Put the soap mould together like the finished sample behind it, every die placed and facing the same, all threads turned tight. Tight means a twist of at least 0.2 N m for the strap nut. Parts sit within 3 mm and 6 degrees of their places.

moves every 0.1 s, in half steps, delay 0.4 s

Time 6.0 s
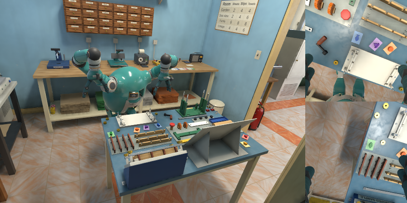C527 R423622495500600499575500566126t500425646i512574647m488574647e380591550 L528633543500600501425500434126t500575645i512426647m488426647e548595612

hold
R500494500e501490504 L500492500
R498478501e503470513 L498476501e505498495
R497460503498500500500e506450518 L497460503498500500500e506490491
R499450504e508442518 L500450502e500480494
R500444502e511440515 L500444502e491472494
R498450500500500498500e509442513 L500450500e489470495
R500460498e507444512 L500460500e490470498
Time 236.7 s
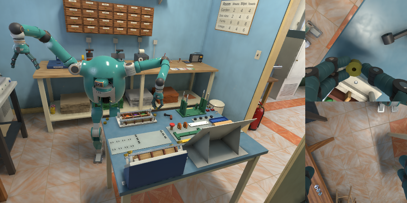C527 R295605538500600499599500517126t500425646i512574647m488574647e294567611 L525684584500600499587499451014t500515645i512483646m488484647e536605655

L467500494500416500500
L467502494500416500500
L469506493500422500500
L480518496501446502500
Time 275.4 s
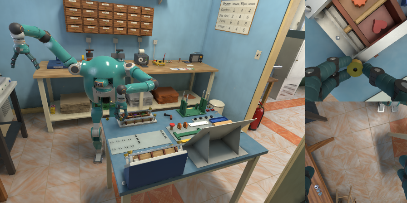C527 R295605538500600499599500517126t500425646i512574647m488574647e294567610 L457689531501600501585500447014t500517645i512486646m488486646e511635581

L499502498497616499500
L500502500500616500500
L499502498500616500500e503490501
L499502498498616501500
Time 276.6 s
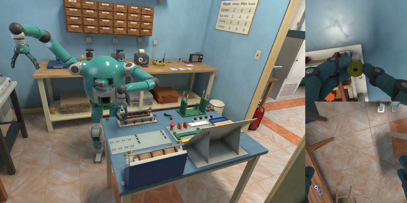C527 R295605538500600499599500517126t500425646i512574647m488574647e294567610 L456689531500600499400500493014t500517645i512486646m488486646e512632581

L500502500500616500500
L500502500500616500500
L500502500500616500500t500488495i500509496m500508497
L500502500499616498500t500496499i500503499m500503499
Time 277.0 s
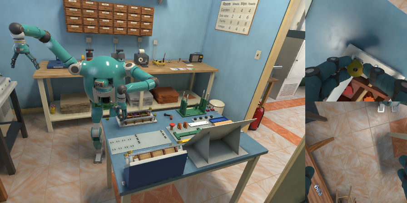C527 R295605538500600499599500517126t500425646i512574647m488574647e294567610 L456689531499600500431499572014t500517645i512486646m488486646e512632581

L500502500499608498500t500501500i500499500m500499500
L500502500500566500500t500502500i500498500m500498500
L500500500500516500500t500503500i500497500m500497500e500492500
L498496501500456500500t500504500i500496500m500496500
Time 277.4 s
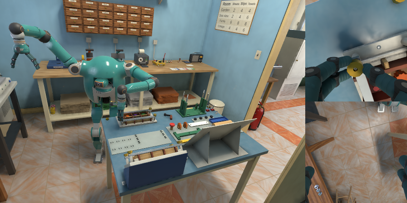C527 R295605538500600499599500517126t500425646i512574647m488574647e294567610 L457689531499600501522499598015t500517645i512485646m488486646e512632581

L498492501501408502500t500505500i500494500m500494500
L498496501501388502500t500503500i500496500m500495500
L498498501500384500500m500497500
L497500499500384500500
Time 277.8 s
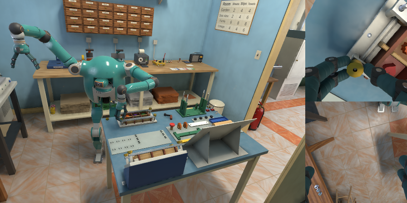C527 R295605538500600499599500517126t500425646i512574647m488574647e294567611 L457689531500600501553499585020t500520645i512482647m488483646e512631581

L497500499500386500500
L499500498502386499500
L499500498502384499500e499496498
L499500498500384500500
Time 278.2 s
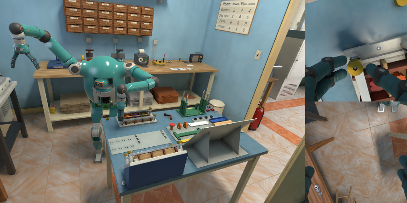C527 R295605538500600499599500517126t500425646i512574647m488574647e294567611 L456688531499600500472500596029t500523645i512478647m488478646e512631581

L499500498500384500500
L502500499500386500500
L502500499500386500500
L501500497501384502500
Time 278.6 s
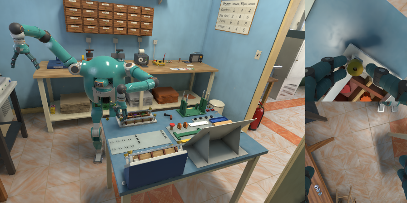C527 R295605538500600499599500517126t500425646i512574647m488574647e294567610 L456689531500600500408500540029t500524645i512478647m488478646e512631581

L499500498501384502500
L500500500502384499500
L503500501502386499500
L502500499501386502500e503498501
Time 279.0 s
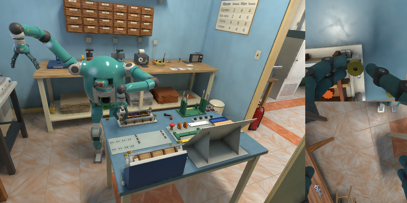C527 R295605538500600499599500517126t500425646i512574647m488574647e294567610 L456688531500600500406500466029t500524645i512478647m488478646e512632581

L502500499501384502500
L503500501500384500500
L503500501500384500500
L501500502500384500500
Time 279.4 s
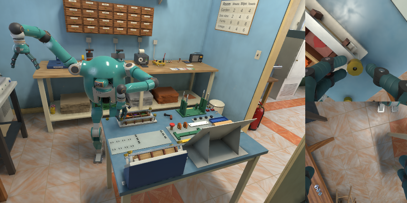C527 R295605538500600499599500517126t500425646i512574647m488574647e294567610 L457688531500600500476500403029t500524645i512478647m488478646e512633581

L501502502501386502500
L501502502501386502500
L501500502502384499500t500497500i500504500m500504500
L498498501502384499500t500496500i500505500e497498499
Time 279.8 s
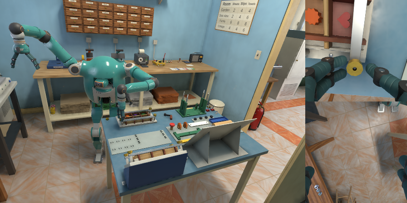C527 R295605538500600499599500517126t500425646i512574647m488574647e294567610 L457688531500600500551500414029t500524645i512478647m488478646e512633581

L498500501500392500500t500496500m500504500
L500500500500434500500t500496500i500505500m500504500
L501502502501478502500t500496500i500505500m500504500
L500500500t500496500i500501500m500504500
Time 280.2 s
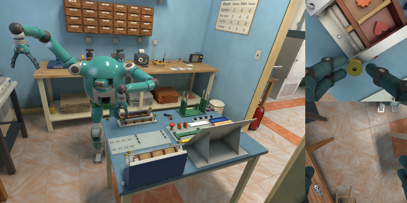C527 R295605538500600499599500517126t500425646i512574647m488574647e294567610 L457689531500600500599500484028t500523645i512478647m488478646e512635581

L500500500500500500500t500499500i500501500m500501500
Lt500494498i500506498m500504499
L500500500500508500500t500488495i500511496m500509497
L500500500500548500500
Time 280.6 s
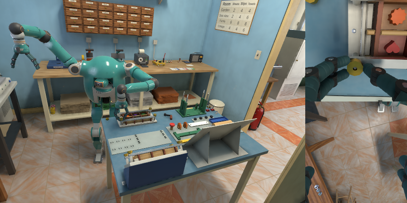C527 R295605538500600499599500517126t500425646i512574647m488574647e294567610 L457688531500600500594500534019t500519645i512483647m488483646e512635581

L501500497499592498500t500488495m500509496
L501500497499612498500m500509497
L499500498500614500500
L499500498500616500500t500489496
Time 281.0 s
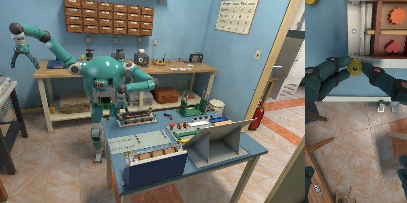C527 R295605538500600499599500517126t500425646i512574647m488574647e294567610 L457689531500600500598500520015t500517645i512485646m488484646e512635581

L499500498498616501500
L499500498498616501500t500488496i500510497
L499500498499616498500t500489496i500509497
L497500499499614498500
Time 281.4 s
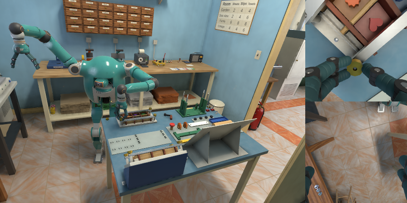C527 R295605538500600499599500517126t500425646i512574647m488574647e294567610 L457689531500600500579500439015t500517645i512485646m488484646e512634581

L497500499500614500500
L498500501500616500500e500490500
L498500501498616501500
L498500501498616501500
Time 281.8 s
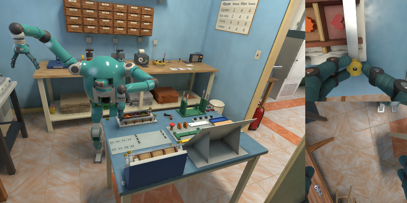C527 R295605538500600499599500517126t500425646i512574647m488574647e294567610 L457689531500600500514500401015t500517645i512485646m488484646e512634581

L498500501499616498500
L498500501499616498500
L501500502500616500500
L501500502500614500500
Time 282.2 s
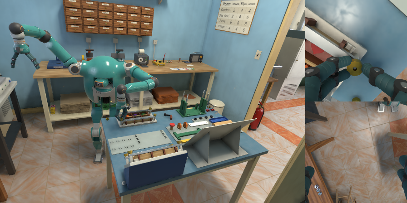C527 R295605538500600499599500517126t500425646i512574647m488574647e294567611 L456689531500600500425500433015t500517645i512485646m488484646e511632581

L501500502500614500500
L501500502500616500500
L501500502498616501500
L501500502498616501500
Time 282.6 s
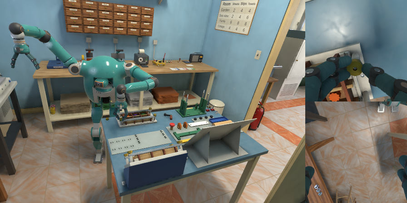C527 R295605538500600499599500517126t500425646i512574647m488574647e294567611 L456689531500600500401500514015t500517645i512485646m488484646e511632581

L502500499500616500500
L502500499499616498500
L502500499499614498500t500491497i500507498m500507498
L502500499500614500500t500497499i500502499m500502499e503490501
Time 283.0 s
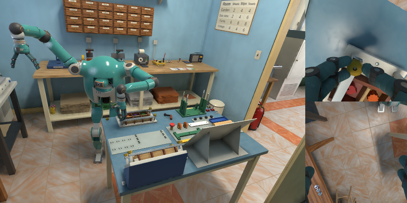C527 R295605538500600499599500517126t500425646i512574647m488574647e294567611 L456689531500600500439500579015t500517645i512485646m488484646e512632581

L502500499500608500500t500501500i500499500m500499500
L502500499500568500500t500502500i500498500m500498500
L500500500500516500500t500503500i500497500m500496500
L498500501500456500500t500504500i500496500m500495500
